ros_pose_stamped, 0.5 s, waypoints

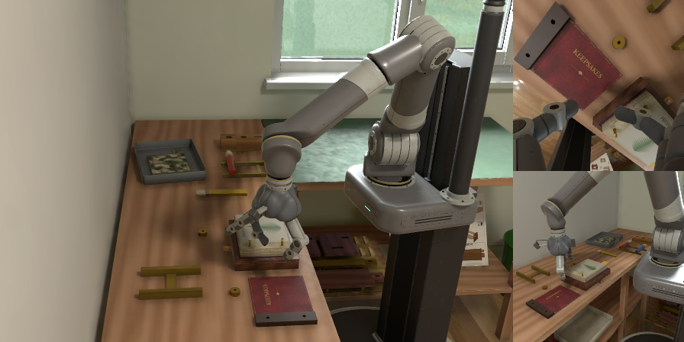R 465 193 103, -1 -5 -100, 53 -85 4, 51, tips 0 -42 168, 30 123 159, 0 33 160, -30 124 157. Base. Camera 918 1412 913, -28 -86 -42, -95 30 3
pose: {position: {x: 0.4648, y: 0.1934, z: 0.1031}, orientation: {x: 0.961, y: 0.276, z: -0.010, w: 0.021}}
gripper: {position: 0.0509}
thumb: {thumb_x: 0.0000, thumb_y: -0.0416, thumb_z: 0.1675}
index: {index_x: 0.0303, index_y: 0.1228, index_z: 0.1588}
middle: {middle_x: 0.0000, middle_y: 0.0326, middle_z: 0.1602}
ring: {ring_x: -0.0303, ring_y: 0.1243, ring_z: 0.1574}
base: {forward: 0.0000, left: 0.0000, turn_left: 0.000}

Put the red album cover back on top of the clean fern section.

pose: {position: {x: 0.4725, y: 0.2499, z: 0.1023}, orientation: {x: 0.990, y: 0.136, z: -0.009, w: 0.031}}
gripper: {position: 0.0458}
thumb: {thumb_x: 0.0000, thumb_y: -0.0351, thumb_z: 0.1581}
index: {index_x: 0.0303, index_y: 0.1248, index_z: 0.1568}
middle: {middle_x: 0.0000, middle_y: 0.0335, middle_z: 0.1602}
ring: {ring_x: -0.0303, ring_y: 0.1243, ring_z: 0.1564}
